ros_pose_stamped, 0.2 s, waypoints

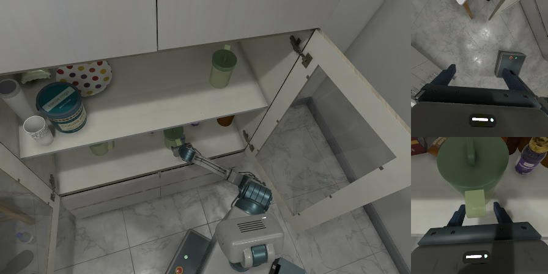R 536 -518 696, 49 -42 -77, -65 -76 0, 65. L 440 620 1276, 0 0 -100, 0 -100 0, 110. Camera 223 190 2278, 11 -47 -88, -88 -45 13
right_pose: {position: {x: 0.5363, y: -0.5178, z: 0.6956}, orientation: {x: 0.882, y: -0.325, z: 0.321, w: 0.118}}
right_gripper: {position: 0.0648}
left_pose: {position: {x: 0.4397, y: 0.6200, z: 1.2763}, orientation: {x: 1.000, y: 0.000, z: -0.001, w: 0.001}}
left_gripper: {position: 0.1100}

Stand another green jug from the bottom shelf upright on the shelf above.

right_pose: {position: {x: 0.5373, y: -0.5179, z: 0.6961}, orientation: {x: 0.882, y: -0.325, z: 0.321, w: 0.118}}
right_gripper: {position: 0.0248}
left_pose: {position: {x: 0.4398, y: 0.6195, z: 1.2765}, orientation: {x: 1.000, y: 0.000, z: -0.001, w: 0.001}}
